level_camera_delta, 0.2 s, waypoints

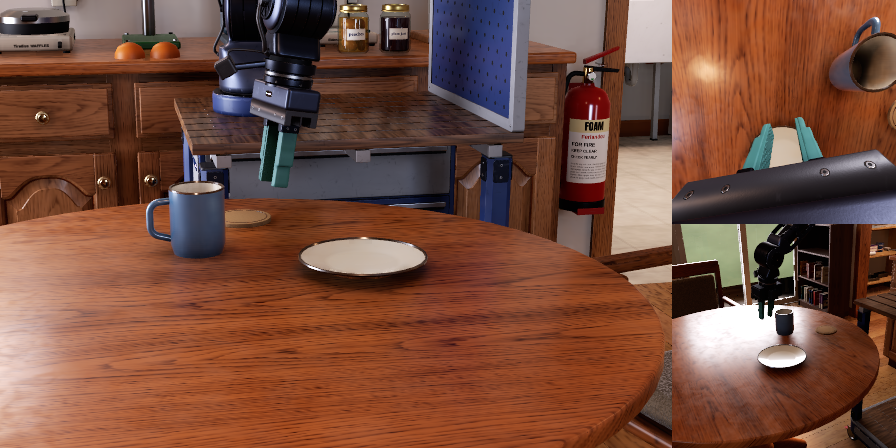R -82 310 1389, -15 99 -8, -47 0 88, 31. Camera 447, 0 26 97, 100 0 0

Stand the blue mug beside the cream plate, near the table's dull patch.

R430500560500500501569
